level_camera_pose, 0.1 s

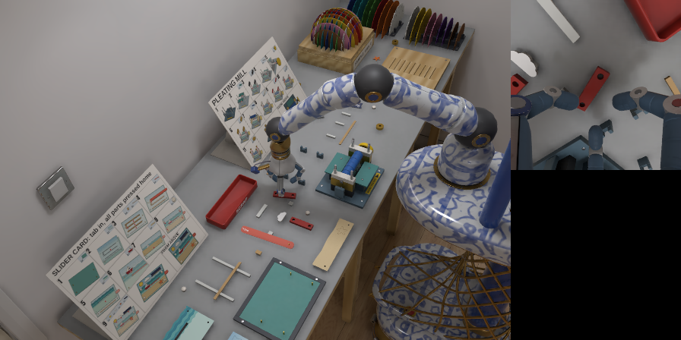R -20 1244 1072, 2 100 0, 19 0 98, 43, tips 0 -30 133, 26 14 132, -26 15 132. Base. Camera 1290, -7 73 68, 100 9 0
R495811518502600500519500598043t500500500i500500500m500500500 B500500500

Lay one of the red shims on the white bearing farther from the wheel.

R495813518501600500519500598044
